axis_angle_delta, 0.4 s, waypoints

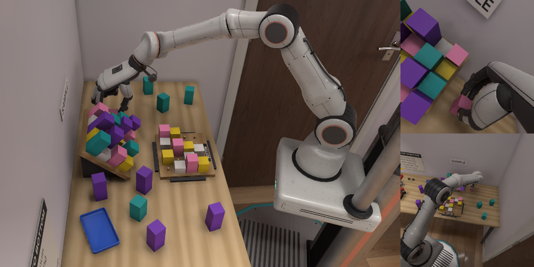R 801 -17 74, 3 1 -100, 91 40 3, 30, tips 22 42 176, 34 93 178, 9 93 178, -14 58 86, -30 58 77. Base. Camera 381 932 892, 8 -75 -66, -97 -20 12

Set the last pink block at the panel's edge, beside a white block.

position: -6.2 -3.3 3.0; rotation: -0.12 0.97 0.22 0.2; gripper: 1.5; thumb: 0.3 3.1 -1.1; index: -0.2 -1.5 -0.4; middle: -0.1 -1.5 -0.6; ring: -0.1 0.1 -0.5; little: 0.0 0.1 -0.4
base: 0.0 0.0 0.0
